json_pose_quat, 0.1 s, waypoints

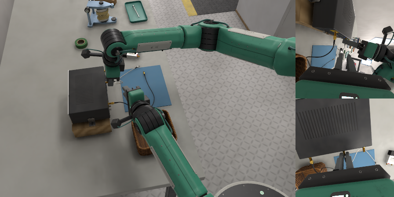R 666 -503 128, 16 -7 -99, 7 -99 8, 8. L 607 -420 160, 31 -89 -34, 2 -35 94, 14. Camera 593 181 907, -6 -60 -80, -99 11 0
{"right": {"position": [0.666, -0.503, 0.128], "rotation": [0.036, 0.996, 0.036, 0.078], "gripper": 0.008}, "left": {"position": [0.607, -0.420, 0.160], "rotation": [0.561, 0.812, 0.098, 0.124], "gripper": 0.014}}

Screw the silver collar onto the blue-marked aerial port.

{"right": {"position": [0.666, -0.501, 0.129], "rotation": [-0.038, 0.996, 0.031, 0.077], "gripper": 0.000}, "left": {"position": [0.608, -0.420, 0.160], "rotation": [0.558, 0.814, 0.097, 0.125]}}
